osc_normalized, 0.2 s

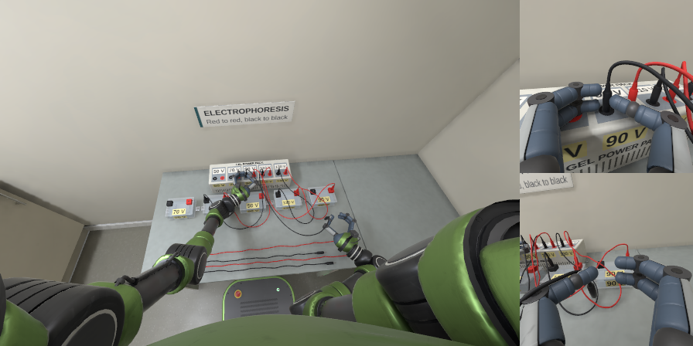R 378 -357 987, 100 2 -8, 2 -100 0, 21, tips 0 -19 130, 12 19 131, -12 18 130. L 651 10 946, 95 -31 3, -31 -95 -3, 10, tips 0 12 126, 12 -14 131, -12 -15 130. Base. Camera 102 -7 1776, 55 -5 -84, -9 -100 0

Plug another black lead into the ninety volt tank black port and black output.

[-0.066, -0.024, -0.112, -0.009, 0.063, 0.000, 0.67, 0.000, 0.000, 0.000, 0.000, 0.000, 0.000, 0.000, 0.000, 0.000, -0.002, -0.001, 0.002, 0.000, 0.000, 0.000, 0.85, 0.000, 0.000, 0.000, 0.000, 0.000, 0.000, 0.000, 0.000, 0.000, 0.000, 0.000, 0.000]
